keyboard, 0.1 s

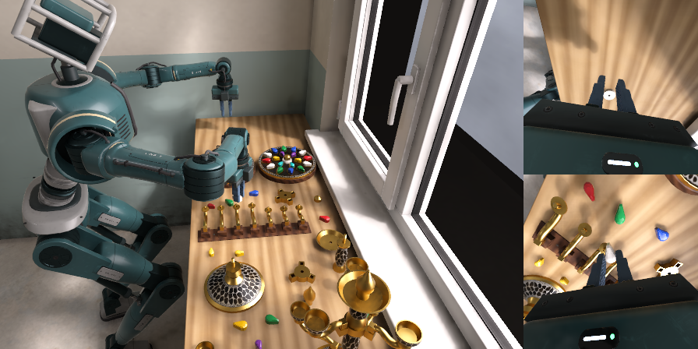R -69 740 936, 0 100 -1, 41 1 91, 19. L -151 723 1499, 1 100 0, 100 -1 1, 21. Base. Camera 1505, 0 57 82, 100 0 0

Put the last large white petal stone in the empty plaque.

R> a12 w25 x8
